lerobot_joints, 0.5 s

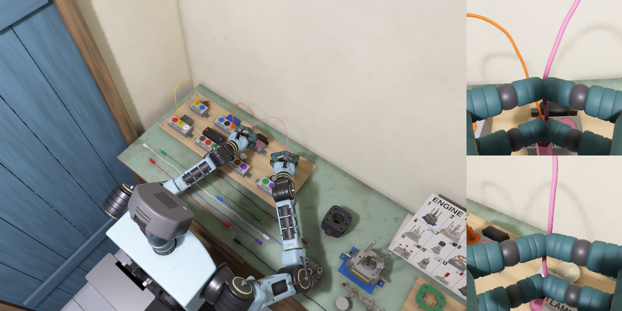R joints 43 25 -51 90 19 -31 117, 666 -17 167, 82 50 -28, 53 -85 2, 0, tips 19 -4 109, 19 6 109, -19 4 110, -19 -5 110. L joints 23 11 -23 100 -16 -52 119, 669 164 166, 95 4 -31, 1 -100 -9, 0, tips 19 4 110, 19 -6 110, -19 -4 110, -19 5 110. Torso joints 699. Base. Camera -43 -369 1408, 39 35 -85, 63 -77 -3
{"right_j1.pos": 43.0, "right_j2.pos": 24.9, "right_j3.pos": -51.3, "right_j4.pos": 90.3, "right_j5.pos": 19.5, "right_j6.pos": -30.8, "right_j7.pos": 117.5, "right_grip.pos": 0, "right_thumb_x.pos": 18.6, "right_thumb_y.pos": -3.7, "right_thumb_z.pos": 108.5, "right_index_x.pos": 18.6, "right_index_y.pos": 5.9, "right_index_z.pos": 108.9, "right_middle_x.pos": -18.6, "right_middle_y.pos": 4.0, "right_middle_z.pos": 109.7, "right_ring_x.pos": -18.6, "right_ring_y.pos": -5.4, "right_ring_z.pos": 110.0, "left_j1.pos": 22.6, "left_j2.pos": 11.0, "left_j3.pos": -23.1, "left_j4.pos": 99.8, "left_j5.pos": -16.2, "left_j6.pos": -52.2, "left_j7.pos": 119.0, "left_grip.pos": 0, "left_thumb_x.pos": 18.6, "left_thumb_y.pos": 4.3, "left_thumb_z.pos": 109.5, "left_index_x.pos": 18.6, "left_index_y.pos": -5.8, "left_index_z.pos": 109.5, "left_middle_x.pos": -18.6, "left_middle_y.pos": -4.3, "left_middle_z.pos": 110.4, "left_ring_x.pos": -18.6, "left_ring_y.pos": 5.0, "left_ring_z.pos": 110.2, "t1.pos": 699.4, "forward.pos": 0.0, "left.pos": 0.0, "turn_left.pos": 0.0}

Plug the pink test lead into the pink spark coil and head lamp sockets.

{"right_j1.pos": 37.0, "right_j2.pos": 5.1, "right_j3.pos": -37.7, "right_j4.pos": 72.3, "right_j5.pos": -16.0, "right_j6.pos": -29.1, "right_j7.pos": 131.5, "right_grip.pos": 0, "right_thumb_x.pos": 18.6, "right_thumb_y.pos": 13.7, "right_thumb_z.pos": 90.1, "right_index_x.pos": 18.6, "right_index_y.pos": -19.1, "right_index_z.pos": 78.2, "right_middle_x.pos": -18.6, "right_middle_y.pos": -20.9, "right_middle_z.pos": 76.8, "right_ring_x.pos": -18.6, "right_ring_y.pos": 19.5, "right_ring_z.pos": 77.5, "left_j1.pos": 28.8, "left_j2.pos": -1.0, "left_j3.pos": -21.3, "left_j4.pos": 77.4, "left_j5.pos": -39.4, "left_j6.pos": -39.2, "left_j7.pos": 138.5, "left_grip.pos": 0, "left_thumb_x.pos": 18.6, "left_thumb_y.pos": -14.9, "left_thumb_z.pos": 88.1, "left_index_x.pos": 18.6, "left_index_y.pos": 18.7, "left_index_z.pos": 77.1, "left_middle_x.pos": -18.6, "left_middle_y.pos": 21.3, "left_middle_z.pos": 75.3, "left_ring_x.pos": -18.6, "left_ring_y.pos": -20.3, "left_ring_z.pos": 75.9, "t1.pos": 698.9, "forward.pos": 0.0, "left.pos": 0.1, "turn_left.pos": 0.0}
